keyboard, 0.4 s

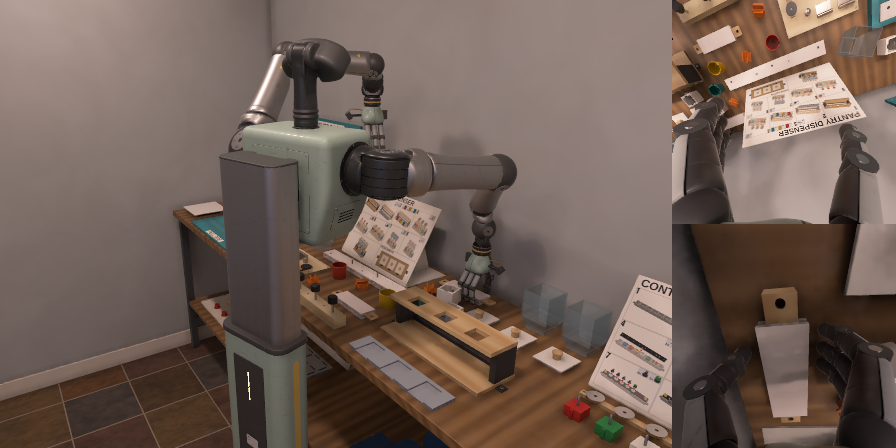R 470 776 1565, -1 100 0, -81 -1 -59, 77, tips 0 -48 145, 23 46 147, 0 46 147, -23 46 147. L 124 333 1826, 0 100 -1, -16 1 99, 126, tips 0 76 145, 23 -74 147, 0 -74 147, -23 -74 147. Base. Camera 1619, 0 32 95, 100 0 0

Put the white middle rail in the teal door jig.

R> x11 thumb 0 5 0 index 0 -7 0 middle 0 -6 0 ring 0 -7 0
